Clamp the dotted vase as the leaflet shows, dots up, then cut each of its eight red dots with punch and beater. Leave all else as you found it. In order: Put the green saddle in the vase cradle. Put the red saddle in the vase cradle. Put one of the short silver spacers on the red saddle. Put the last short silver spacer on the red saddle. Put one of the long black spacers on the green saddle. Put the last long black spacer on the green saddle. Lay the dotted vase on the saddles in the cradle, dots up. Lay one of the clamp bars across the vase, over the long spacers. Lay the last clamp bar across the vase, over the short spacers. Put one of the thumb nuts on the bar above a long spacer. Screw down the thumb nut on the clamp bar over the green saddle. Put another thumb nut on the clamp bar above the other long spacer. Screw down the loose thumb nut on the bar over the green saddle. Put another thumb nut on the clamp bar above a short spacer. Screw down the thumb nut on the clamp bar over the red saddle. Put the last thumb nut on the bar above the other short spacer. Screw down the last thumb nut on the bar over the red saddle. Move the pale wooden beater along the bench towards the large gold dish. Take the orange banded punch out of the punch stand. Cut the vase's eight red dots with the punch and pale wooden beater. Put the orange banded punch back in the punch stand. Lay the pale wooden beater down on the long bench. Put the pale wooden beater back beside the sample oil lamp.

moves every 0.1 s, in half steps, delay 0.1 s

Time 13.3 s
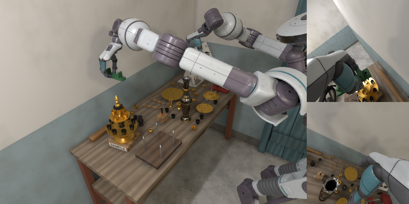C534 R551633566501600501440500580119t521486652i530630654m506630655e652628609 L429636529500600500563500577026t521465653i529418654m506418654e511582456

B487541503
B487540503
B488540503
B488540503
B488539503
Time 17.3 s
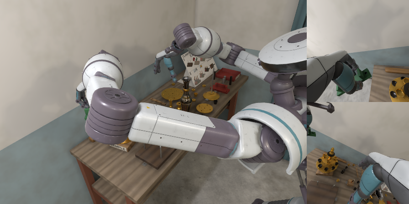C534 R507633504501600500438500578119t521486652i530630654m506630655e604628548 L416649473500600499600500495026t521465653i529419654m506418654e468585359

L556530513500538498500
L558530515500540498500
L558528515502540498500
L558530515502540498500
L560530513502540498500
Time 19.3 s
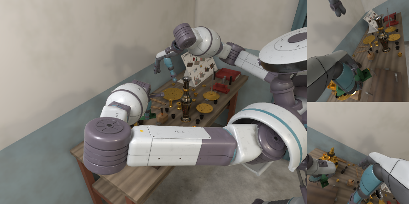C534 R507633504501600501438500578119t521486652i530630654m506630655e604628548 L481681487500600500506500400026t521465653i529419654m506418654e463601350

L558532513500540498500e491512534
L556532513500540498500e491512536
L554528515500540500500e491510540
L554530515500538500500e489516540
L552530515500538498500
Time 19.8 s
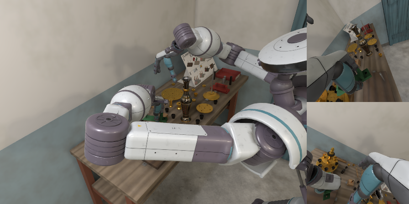C534 R507633504501600501438500578119t521486652i530630654m506630655e604628548 L496690490500600500469500405026t521465653i529419654m506418654e461604359

L548530513500540498500
L540528511502538498500
L532524511502532500500
L520524506500522500500
L508522502500514500500
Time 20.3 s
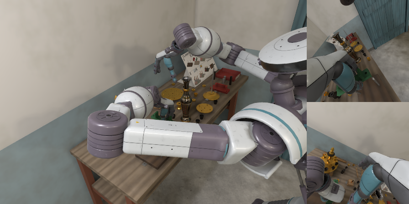C534 R507633504501600501438500578119t521486652i530630654m506630655e604628548 L507697493500600500440500420026t521465653i529419654m506418654e459609369

L502516500
hold
hold
hold
L500512498
L502526494
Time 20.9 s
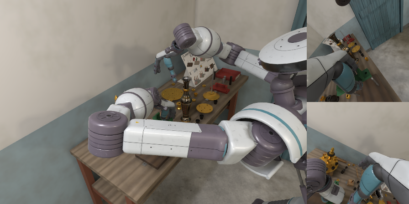C534 R507633504501600501438500578119t521486652i530630654m506630655e604628548 L508700494500600500437500422026t521465653i529419654m506418654e458611372

L502528494500502502500
L500522496
L500516498
L500514498
L500510500
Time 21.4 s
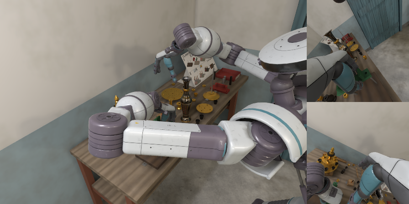C534 R507633504501600501438500578119t521486652i530630654m506630655e604628548 L508706492499600500437500423026t521465653i529419654m506418654e458613372

L500510500
hold
Lt502482496i500514496
hold
hold
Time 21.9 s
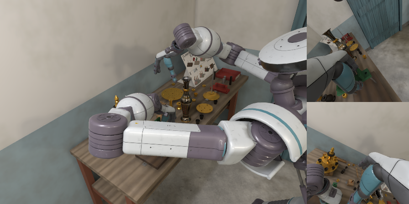C534 R507633504501600501438500578119t521486652i530630654m506630655e604628548 L508708492499600500437500423026t521465653i529419654m506418654e458613373

L500512500
L500528500
L500542500
L500548500
L500556500
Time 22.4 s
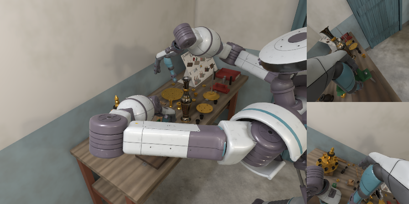C534 R507633504501600501438500578119t521486652i530630654m506630655e604628548 L508713492499600500437500423026t521466653i530420654m507419654e457615374

L500560500
L498564500
L498562500e496532514
L500556498e498530516
L500548500e500514522
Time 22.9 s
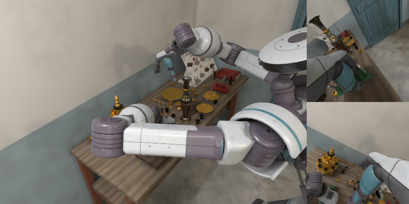C534 R507633504501600501438500578119t521486652i530630654m506630655e604628548 L508728493499600500437500423026t521466653i530420654m507419654e457622379

L498532500e503496524
L500524498e502492520
L500512500
hold
Lt502480494i500512496m499506497
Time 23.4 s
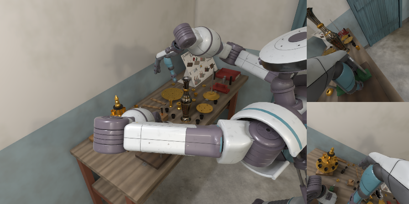C534 R507633504501600501438500578119t521486652i530630654m506630655e604627548 L508737493499600500437500423026t521466653i530420654m507419654e457622384

hold
L500500500
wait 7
Lt502482495m501506498
Lt501491498i500506498m500503499
Lt500500499i500499500m499500500
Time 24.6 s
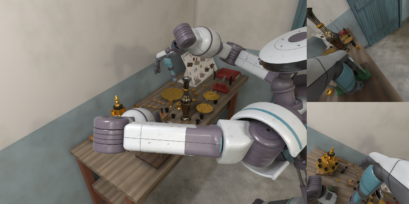C534 R507633504501600501438500578119t521486652i530630654m506630655e604628548 L508737493499600500437500423026t521466653i530420654m506419653e457622384

Lt500501500m500499500
Li500499500m500499500
Lt501500500i500499500m500499500
Lt500501500i500499500m500498500
Lt500505500i500494500m500494500
Lt500507500i500493500m500494500
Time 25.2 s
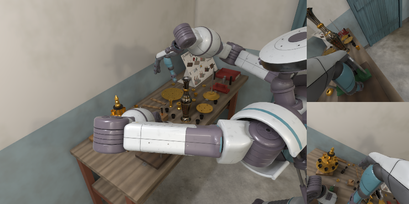C534 R507633504501600501438500578119t521486652i530630654m506630655e604628548 L508737493499600500437500423032t521469653i530417654m505416654e457622384

Lt500505500
Lt500502500i500498501m500498501
R510502512t500503501i500497501m500496500e524486511 L500484500
R527506529500502502500t500507501i500493501m500493500e559462525 L498460500
R547510549502502504500t500510501i500490501m500490500e591448534 L500432500
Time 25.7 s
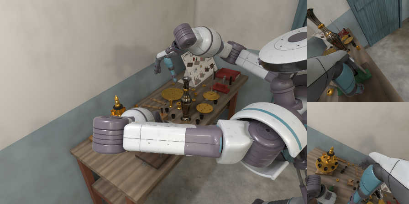C534 R508634506501600501438500578119t521488652i530628654m506628654e606627549 L508734492499600501437500423043t521474653i530411655m505410655e457622383

R563520565502504504500t500511501i500489500m500489500e617444537 L504416500
R572526572500506504500t500510500i500490500m500489500e631450535 L502408500
R574528576500506506500t500511500i500490500m500489500e625482529 L500408500
R574532576500508506500t500510500i500490500m500489500e613512524 L474424493500496500500
R572536576500508504500t500511500i500489500m500489500 L432452482500488500500
